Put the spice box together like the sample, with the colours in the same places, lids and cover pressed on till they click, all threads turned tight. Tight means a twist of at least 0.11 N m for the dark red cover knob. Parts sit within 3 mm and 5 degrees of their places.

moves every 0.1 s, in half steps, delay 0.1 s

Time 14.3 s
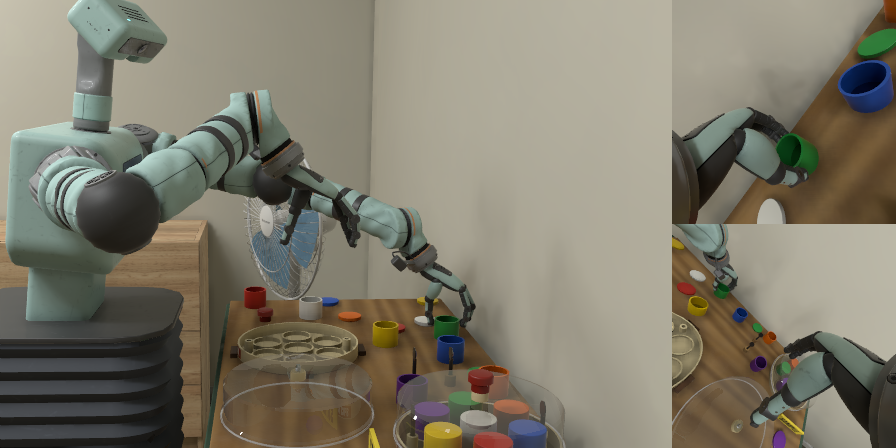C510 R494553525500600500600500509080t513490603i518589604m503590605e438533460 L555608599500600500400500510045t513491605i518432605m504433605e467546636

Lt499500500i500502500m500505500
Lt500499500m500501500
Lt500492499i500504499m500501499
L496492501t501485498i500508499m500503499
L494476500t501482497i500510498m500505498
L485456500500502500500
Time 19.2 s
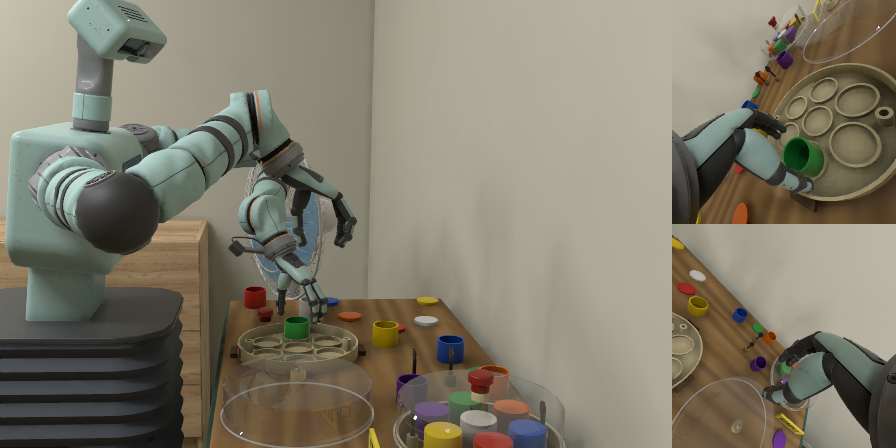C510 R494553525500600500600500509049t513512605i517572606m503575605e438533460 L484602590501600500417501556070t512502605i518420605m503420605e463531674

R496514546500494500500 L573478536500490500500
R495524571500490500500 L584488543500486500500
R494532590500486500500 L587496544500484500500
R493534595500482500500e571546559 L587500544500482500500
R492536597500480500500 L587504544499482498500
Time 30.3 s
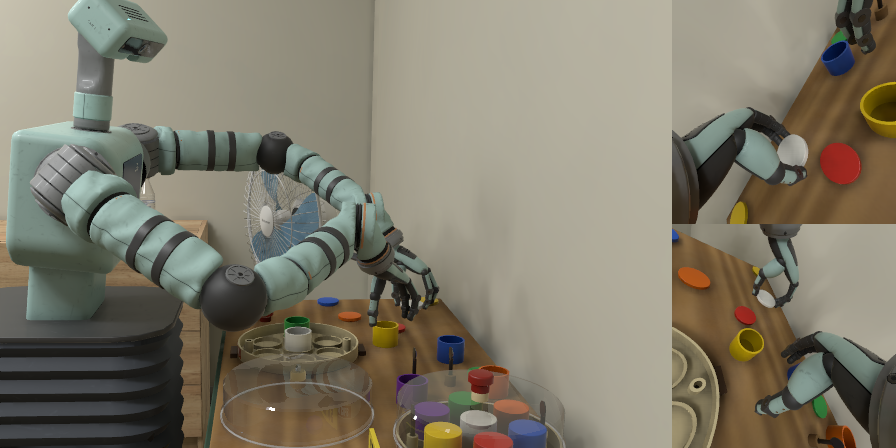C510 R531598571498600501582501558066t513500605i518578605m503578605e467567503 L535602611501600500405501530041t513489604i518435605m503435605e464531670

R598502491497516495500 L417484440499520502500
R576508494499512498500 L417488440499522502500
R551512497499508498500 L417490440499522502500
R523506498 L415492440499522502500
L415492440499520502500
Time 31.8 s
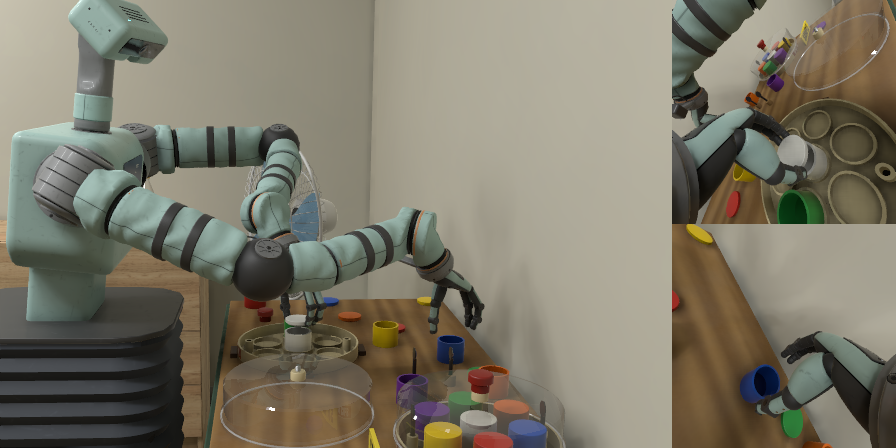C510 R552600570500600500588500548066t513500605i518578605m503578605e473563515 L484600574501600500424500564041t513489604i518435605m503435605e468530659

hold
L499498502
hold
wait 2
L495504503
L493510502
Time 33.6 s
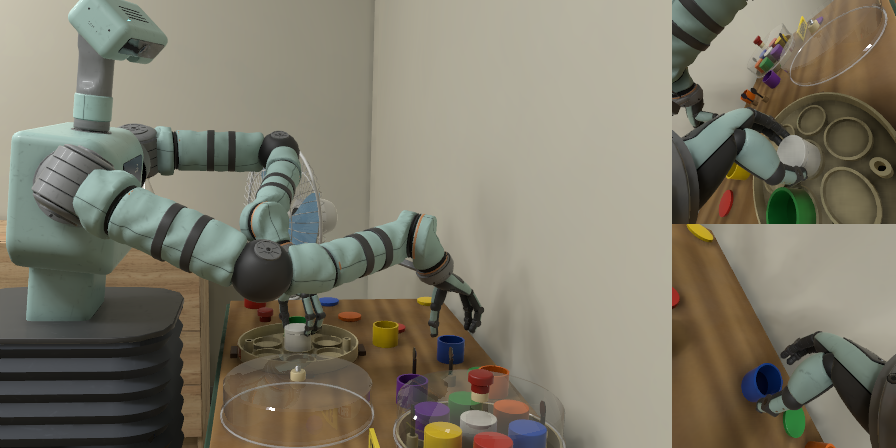C510 R552603569500600500588501548060t513503605i518576605m503575605e472564515 L484604574501600500424501564043t512490604i518435605m503435605e468533659

R498516501t500505500i500496500m500495500 L498498501t500502500i500498500m500497500
R496510501i500496500m500495500 L498494501t500502500i500497500m500497500
Rt500504500i500495500m500495500 L498490499t500508500i500491500m500491500
Rt500504500i500495500m500495500 L498486499t501510500i500487500m500487500
R498496499t500504500i500495500m500495500 L498482501
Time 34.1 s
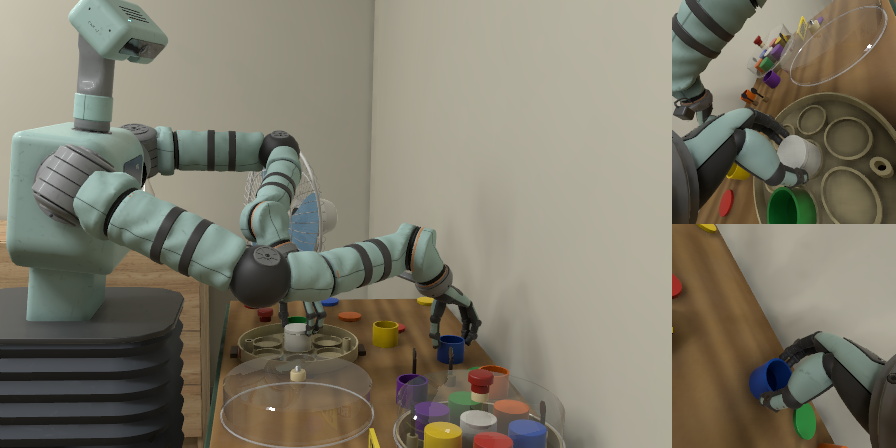C510 R552607570500600500588500548048t513508605i518570605m503568605e472566516 L484604574501600500423500564050t512494604i518430605m503431605e468533659

Rt499500500i500495500m500498500 L499478504
Rt500499500i500495500m500501500 L501474521500498500500
R496494501t500503500i500498500m500499500 L503474542500494500500e490474539
R491480502t501512499i500496499m500496499 L510482571500488500500e481478561
R481466501t501518498i500492499m500494499 L514492593499484502500e471488575
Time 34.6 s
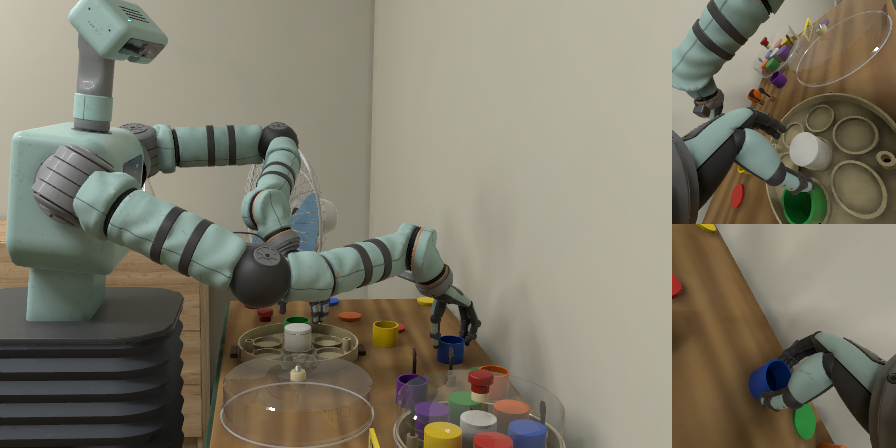C510 R552607570500600500588500548044t513509605i518565606m503566605e472565515 L485598581501600500421501562070t513502604i518420605m503420605e465527668

R454462500t501518497i500491498 L516498604499480502500e465494584
R428464499t501518497i499489498m500493498 L515502607500476500500e460496578
R412472497m500492498 L513506605502474501500
R405476497 L516502604502474501500
R403486499 L516504604502472501500
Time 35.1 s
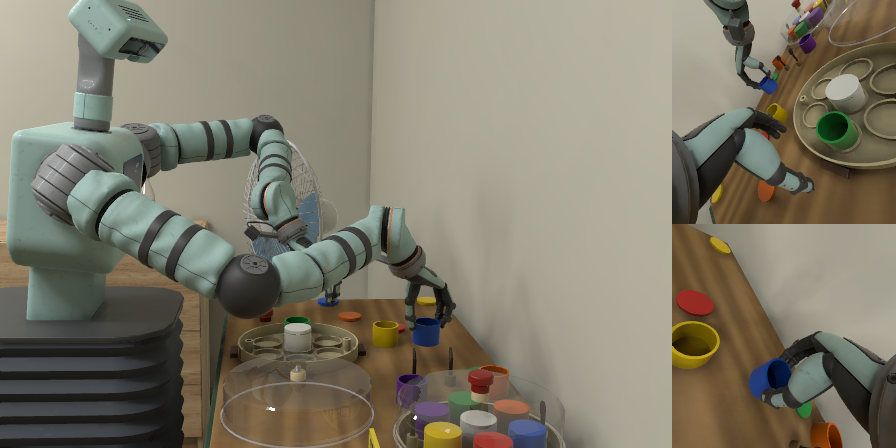C510 R538599569501600500588500548041t513512604i517565605m503565605e468567504 L489598607500600499411500546070t513503604i518420605m503420605e456526686

R403488499 L516504604500472500500
R401490498 L517506604500474500500
R404494497 L516510604502476501500e451492545
R407502498 L516514602502478499500e455496537
R418510498 L514518595501480498500e458500532
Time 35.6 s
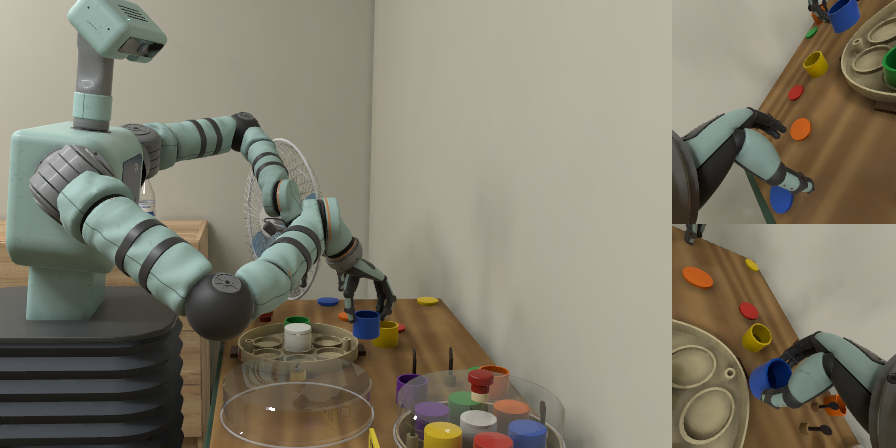C510 R512596569501600500588499548041t513512604i517565605m503565605e460571492 L494601636500600499402500522070t513503604i518420605m503420605e441525702

R445520498 L510524571500486500500e474510518
R471524499 L507526541502492501500
R487516501502500501500 L503516519
L499504504
hold
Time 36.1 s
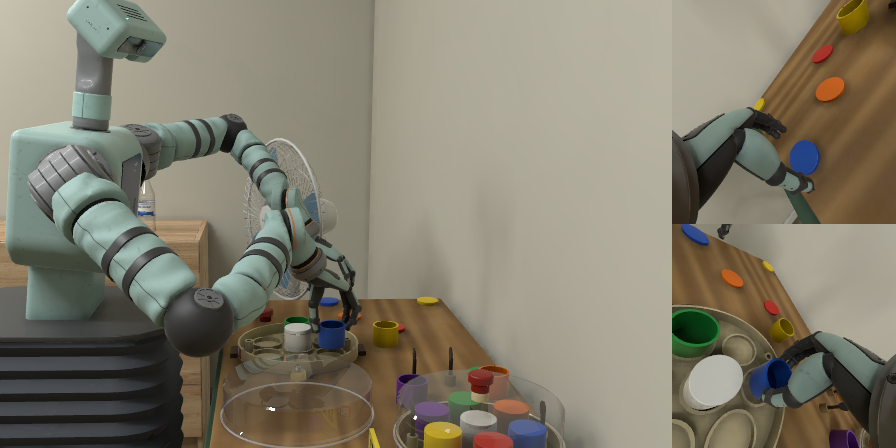C510 R499601569500600500588500548041t513512604i517565605m503565605e455575488 L497607653500600500401500511070t513502604i518420605m503420605e434526708

hold
hold
hold
R497498497t499517497 L499496496
hold
R499498498
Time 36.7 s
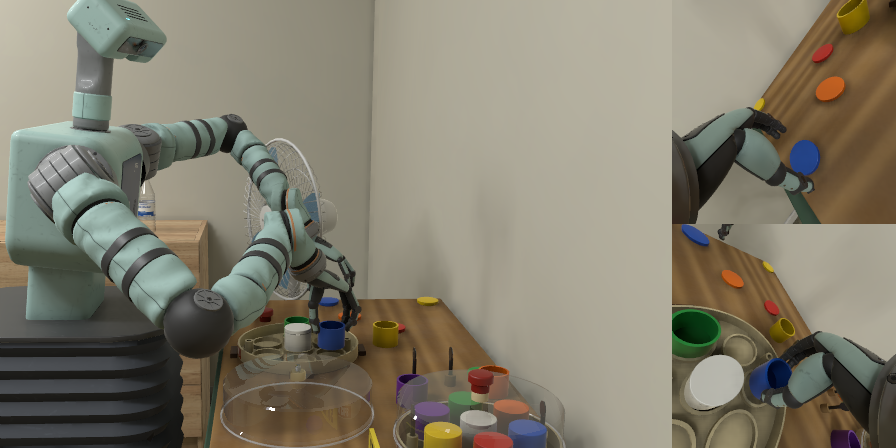C510 R499601568500600500588500548041t513512604i517565605m503565605e454575488 L497607653500600500401500511070t513502604i518420605m503420605e435526707

hold
hold
R496504499
R496512499
R496518499
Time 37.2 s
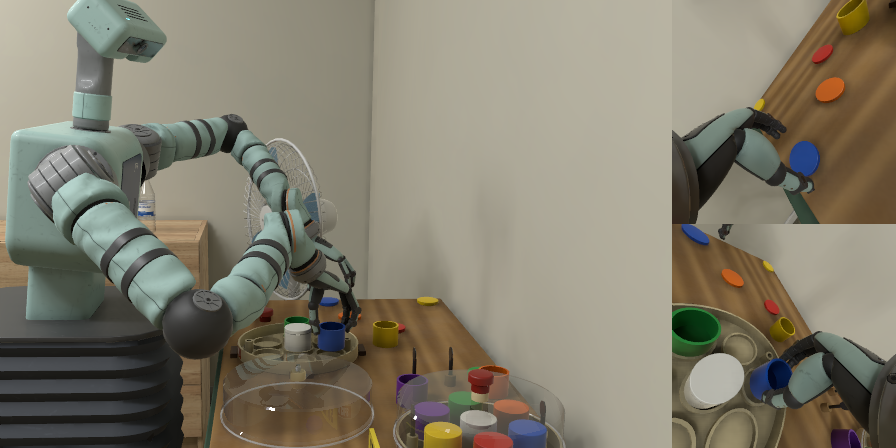C510 R499602568500600500588500548041t512511604i517565605m503565605e454575488 L497607653500600500401500511070t513503604i518420605m503420605e435526707

R498518499
R499512498
R498506499
hold
hold
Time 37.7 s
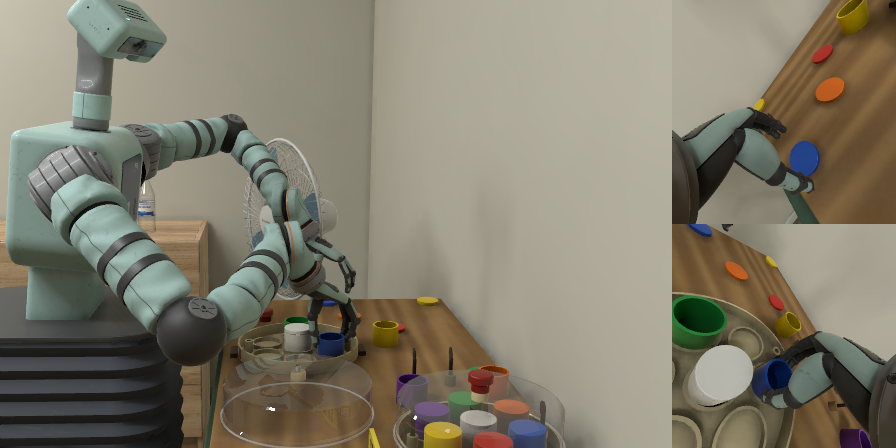C510 R499606568500600501588500548041t512511604i517565605m503565605e452578488 L497607653500600500401500511070t513503604i518420605m503420605e435526707

R498500499t501513498i500492499m501494499 L496508499t500497500i500504500m500503500
Rt500504500i500497500m500498500 L496520499t500495500i500506500m500505500
Rt500499500i500501500m500501500 L498524499t500495500i500506500m500505500
Rt500499500i500501500 L498522499t499495500i500506500m500505500
R499498498t500499500i500502500m500502500 L498518499t499495500i500506500m500505500
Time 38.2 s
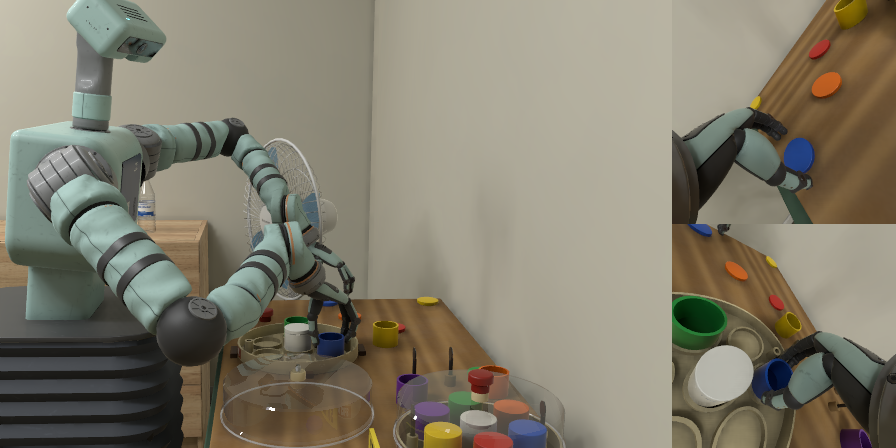C510 R499607568500600500588500548044t512510604i517566605m503566605e452578488 L497612653500600500401500511060t513498604i518425605m503424605e436530707

R499494498t500498500i500503500m500503500 L498512499t500495500i500506500m500505500
R498490499t500495500i500506500m500507500 Lt500495500i500506500m500505500
R498486499t501490500i500511500m500511500 Lt500495500i500506500m500505500
R498482499t501492500
R501476498m501506500 Lt500495500i500505500m500505500
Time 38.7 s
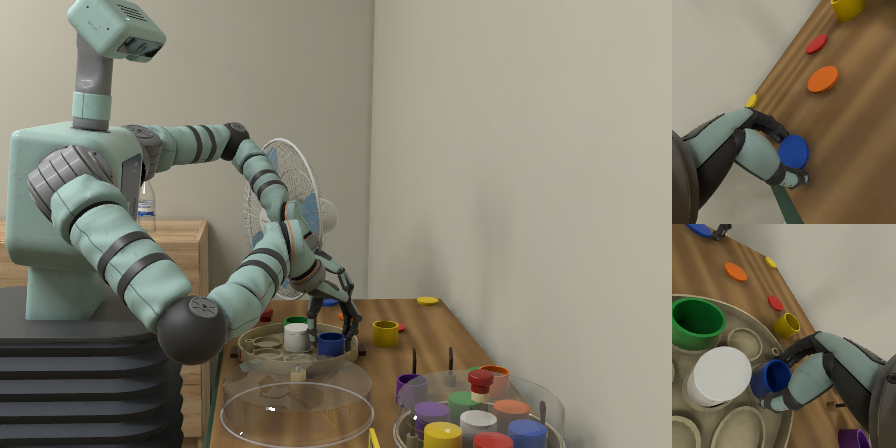C510 R499605568500600500588499548059t512503605i517574605m503575605e453576488 L497614653500600500401500511049t512493604i518433605m503430605e436531707

R513466491500502500500 Lt500495500i500505500m500505500
R529462483500506500500 Lm500505500
R556464469500510500500 L496502499t501500500i500501500m500504500
R578468457498514499500 L497498497t500499500m501500500
R585476453498518499500 L496484491t501493500i500504500m500501500
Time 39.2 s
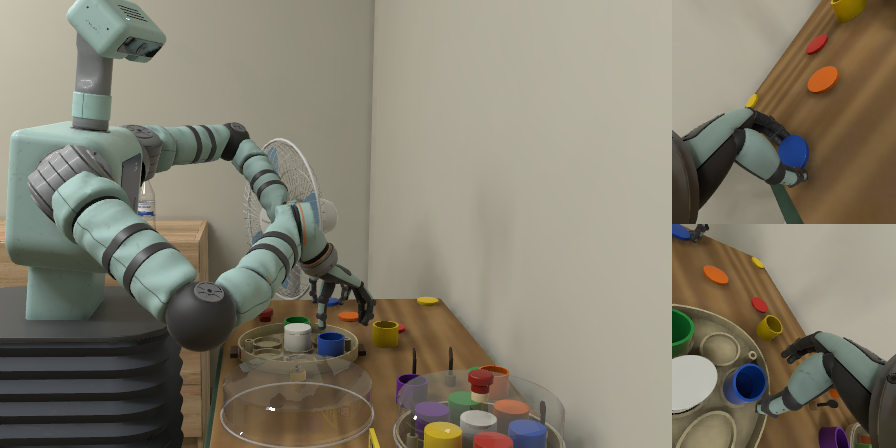C510 R509596563500600500591500542066t513500604i517578605m504579605e457569487 L497614653500600500401500511044t512491604i518433605m503435605e436531707

R586482451500520500500 L498466477500504500500t500487499i500508499m500502500
R588482449501522498500 L498458446500512500500t501485498i500509499m500504499
R589484447501524498500 L500460417500522500500e542480466
R589488447499524498500 L502466401500528500500t501486498i499511499m500506499
R589492447499524498500 L501472395500532500500i499511498
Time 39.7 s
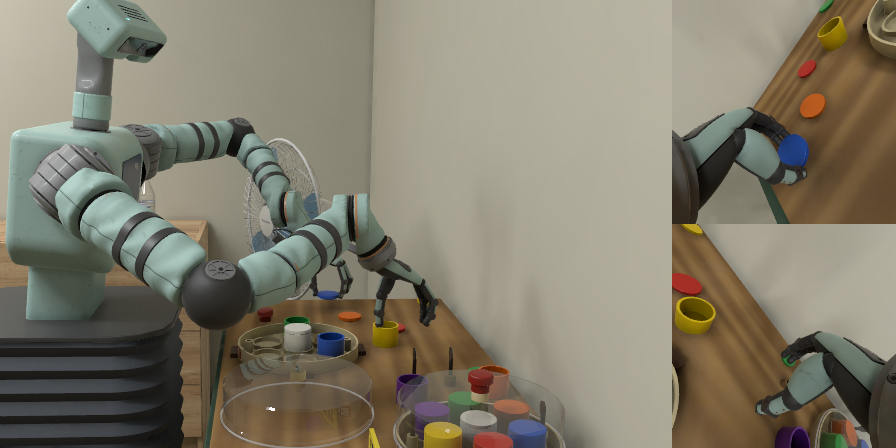C510 R531592551499600500597501525066t513500604i517578605m504579605e461565489 L497606642500600500402500520041t513489604i518434605m503435605e441528703

R590496450499522498500 L500478394500534500500
R588500451499520498500 L499482396498536499500
R583512454499518498500 L500480399498536499500
R573524460499516498500 L500480401500536500500e544488435
R549532472499512498500 L498482398500536500500e542486430
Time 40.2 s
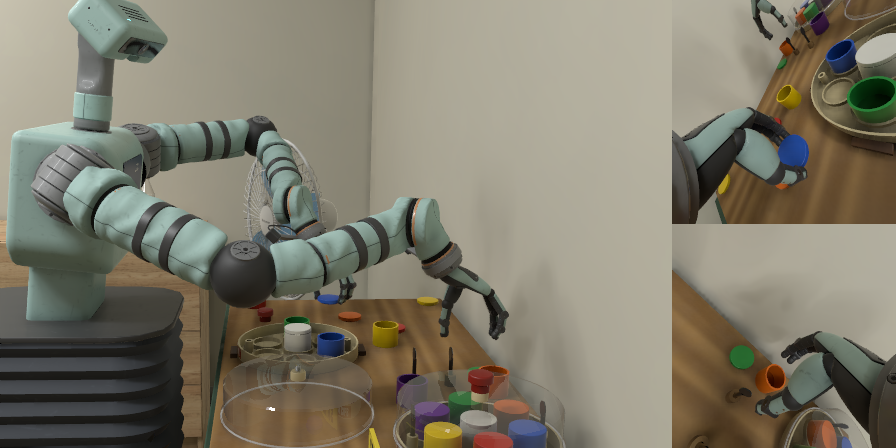C510 R558594536499600500600501504066t513500604i517578605m504579605e470559502 L498600610500600500415500553041t513489604i518435605m503436605e457525684

R523534485499506498500 L501482397498536499500e539490424
R506522493499504498500 L501482397498534499500e536492421
L499482396498532499500e531494417
L500486399498528499500e525498416
L500494407499524498500
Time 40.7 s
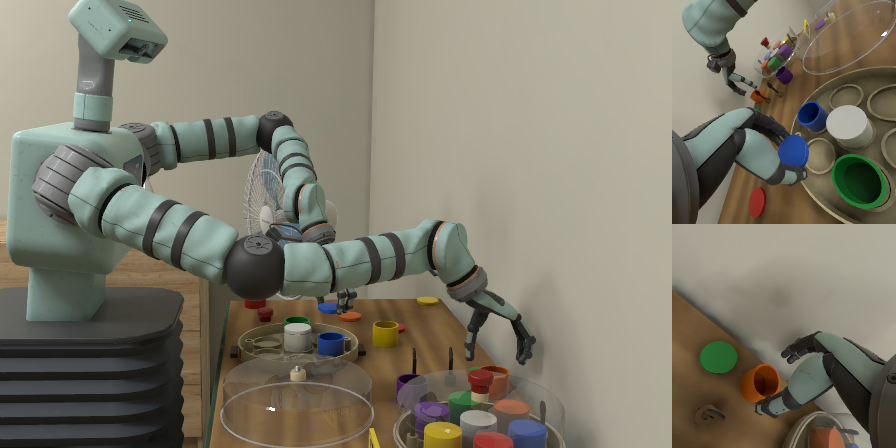C510 R564600532500600500600500499066t513500604i517578605m504579605e471559505 L499597583500600500435500576041t513489604i518435605m503436605e465523666

L499510435499516498500
L499518465498508499500
L497512487
R497496503
L497498503
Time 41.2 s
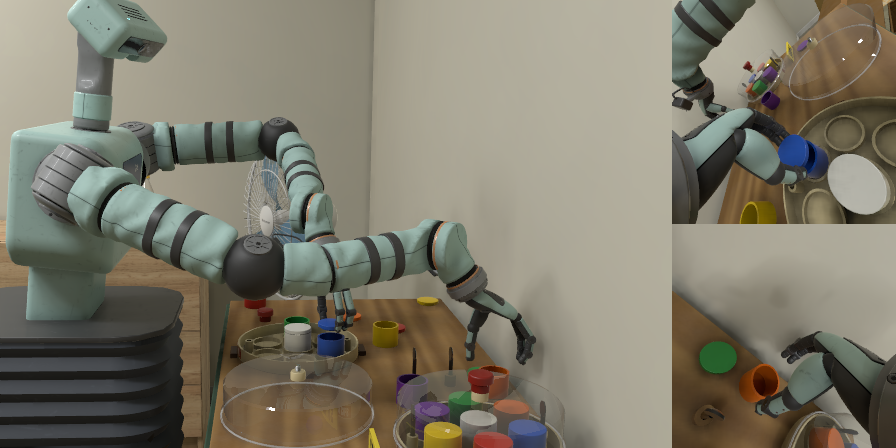C510 R564600532500600500600500499066t513500604i517578605m504579605e471559505 L499599567500600500446500584041t513489604i518435605m503436605e468526653

hold
hold
hold
R497496503 L497498503
L497498505
hold
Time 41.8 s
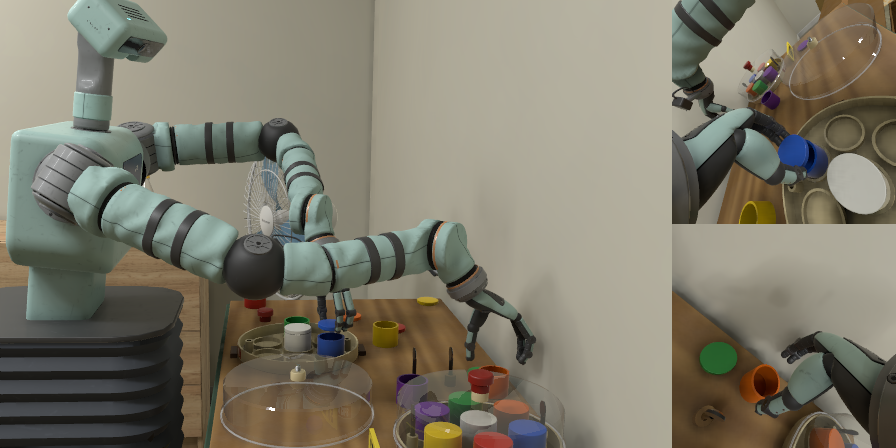C510 R564600532500600500600500499066t513500604i517578605m504579605e471559505 L499600568500600500446500584041t513489604i518435605m503436605e468526653

L497496503
hold
hold
L496504499
L497512497
L496514499
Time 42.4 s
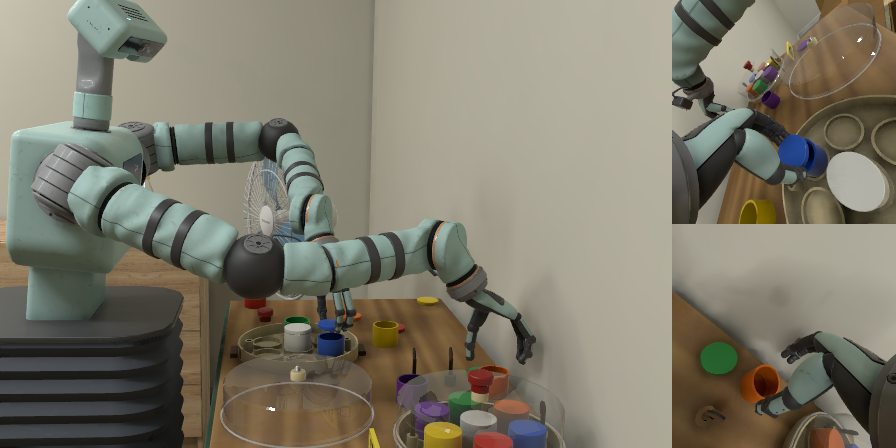C510 R564600532500600500600500499066t513500604i517578605m504579605e471559505 L499601568500600500446500584041t513489604i518435605m503436605e468527653

L496514501
L498512501t500485498i500509499
L498506501
hold
hold
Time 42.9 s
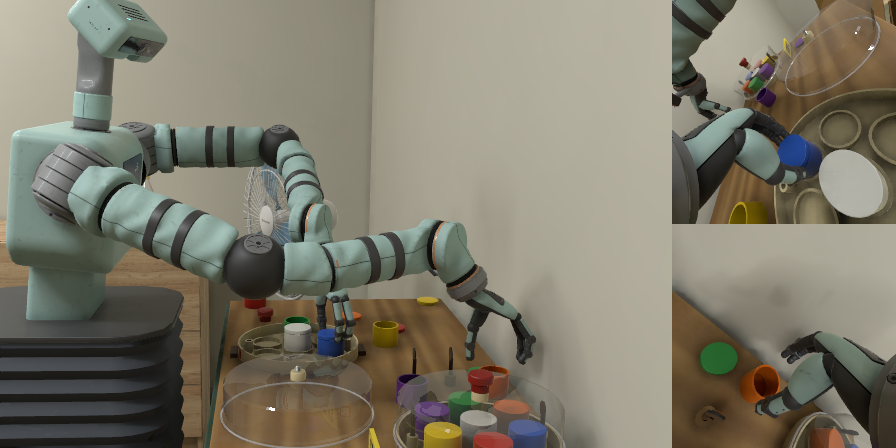C510 R564600533500600500600500499066t513500604i517578605m504579605e471559505 L499604567500600499446501584041t512489604i518435605m503436605e469530652

R495506503t500506500i500495500m500495500 L498500501t500492499i500505499m500503499
R495516503 Lt501500500i499500500m500501500
R496522501i500495500m500495500 Lt500501500i500499500m500499500
R496522501t500505500i500495500m500495500 Lt500501500i500498500m500498500
R498516501t500505500i500495500m500495500 L497498503t500502500i500498500m500497500
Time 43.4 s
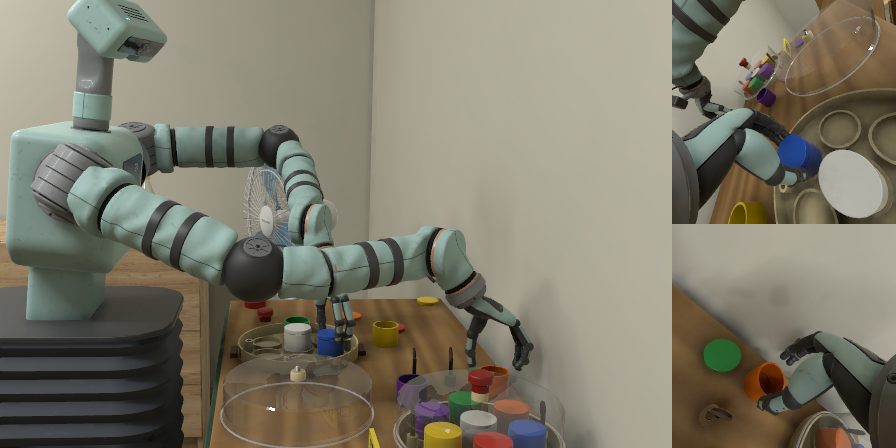C510 R564605533500600500600500499056t513505604i517573605m504574605e471561506 L499604567500600499446501584044t512491604i518434605m503435605e469530652

R498508501t500505500i500495500m500495500 L497494503t500502500i500497500m500497500
R497502503t500505500i500495500m500495500 L498490501t500508500i500491500m500490500
Rt500505500i500495500m500495500 L498486501t500511500i500487500m500486500
Ri500495500m500495500 L496482501t501509500
Rt500499500i501500500m500495500 L497478503m501493500
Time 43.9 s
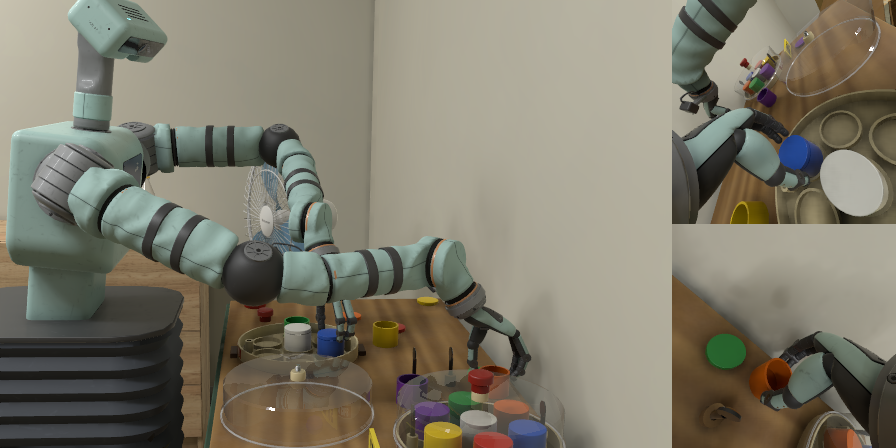C510 R564607533500600500600500499044t513510604i517567605m504567605e471562506 L499603567500600500446500584059t512498605i518425606m503426605e468529652

Rt500506500i500497500m500499500 L500474516
R496492501t501513499i500493499m500498499 L502472532500498500500
R495472503t501519497i500490498m500497498 L507478558500494500500t500499500
R495448505m500495498 L511488584500490500500
R487422509t501517497i500488498m500493499 L512498594500486500500e482492566
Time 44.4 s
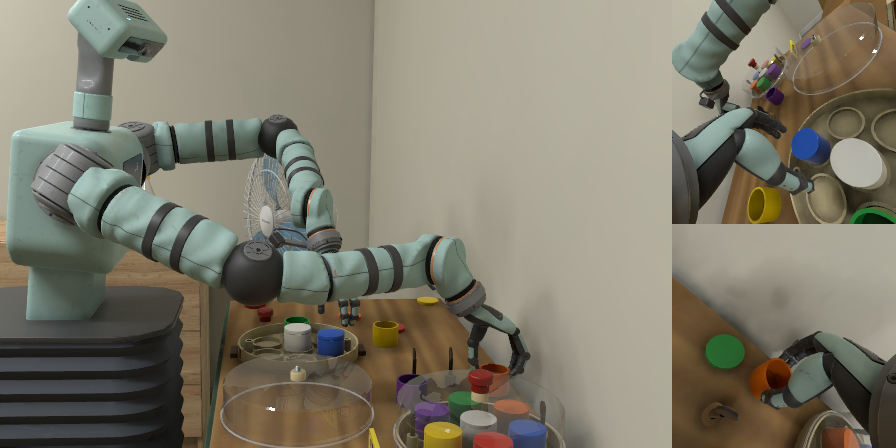C510 R564605533500600500600500499042t513511605i518566605m504566605e471561506 L500597574500600500444501583070t513503604i518419605m504419605e467524659

R477406515 L513504597502484501500e478494565
R464406526 L512508594502484501500e474498566
R451412536 L512510594500484500500
R436432547 L512512594500484500500
R427450557 L512514594502486501500
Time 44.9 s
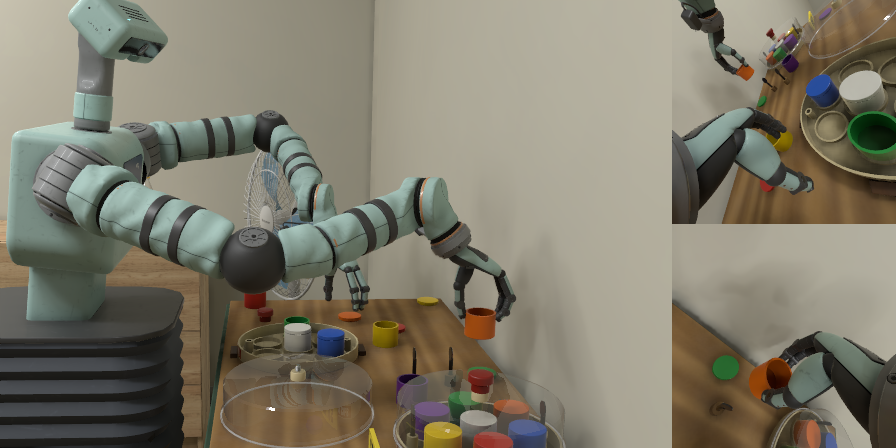C510 R556582538501600500600499499041t513512604i518566605m504566605e471556500 L505599601501600500433501574069t513502604i518419605m504419605e460523679

R421466562 L514516593502488501500
R416482564 L513520584500488500500
R414494566 L508522562500490500500
R414502564501498502500 L504522538
R414510564 L502514517
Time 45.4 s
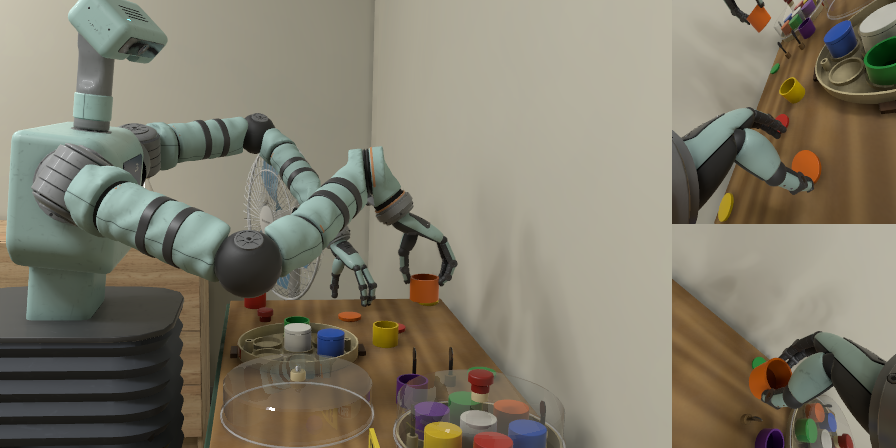C510 R533575557501600499600499499041t513512604i518566605m504565605e470558499 L508605625500600500424500565069t513502604i518419605m504419605e451526692

R414516564
R417520563
R417526561
R419536561
R425546556
